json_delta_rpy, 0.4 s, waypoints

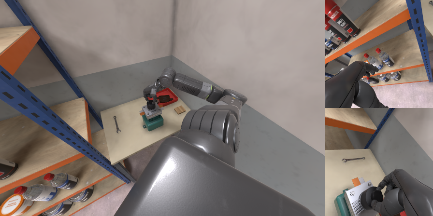R 352 -448 244, 0 -1 -100, 100 6 0, 10, tips 15 30 124, 16 65 125, 6 44 71, -10 40 63, -21 39 57. L 329 198 143, 0 0 -100, -100 8 0, 96, tips 15 12 123, 21 -106 124, 4 -106 125, -13 -107 122, -28 -104 102. Base. Head -58 47. Camera 31 -70 716, 36 -57 -74, -85 -53 0

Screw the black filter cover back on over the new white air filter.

{"right": {"position": {"x": 1.2, "y": 0.2, "z": 0.7}, "rotation": {"roll": 0.1, "pitch": -0.1, "yaw": -46.5}, "grip": 0.00, "thumb": {"thumb_x": 2.0, "thumb_y": 17.2, "thumb_z": -5.2}, "index": {"index_x": 1.4, "index_y": -18.1, "index_z": -6.1}, "middle": {"middle_x": 0.0, "middle_y": 0.0, "middle_z": -3.0}, "ring": {"ring_x": 0.0, "ring_y": 0.1, "ring_z": -3.5}, "little": {"little_x": 0.5, "little_y": 0.9, "little_z": -3.0}}, "left": {"position": {"x": 0.3, "y": -0.2, "z": 0.0}}, "base": {"forward": 0.0, "left": -0.1, "turn_left": 0.0}, "head": {"pan": 0.1, "tilt": 0.0}}
